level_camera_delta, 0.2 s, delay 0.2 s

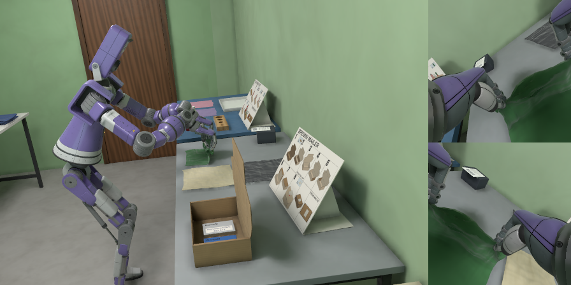R -82 692 1937, 9 100 1, 99 -9 8, 0, tips 15 37 125, 21 50 126, 4 49 125, -12 47 122. L -96 692 2117, 9 100 1, -99 9 -9, 0, tips 15 -38 125, 22 -50 126, 3 -46 125, -13 -47 121. Base. Camera 779, -3 33 95, 100 9 0

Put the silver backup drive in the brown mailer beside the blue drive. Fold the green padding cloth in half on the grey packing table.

R467501498501500492500t504533484i498479490m501491495r500500500 L466501499501500491500t504466483i496521490m502507496r500500500 B500500500
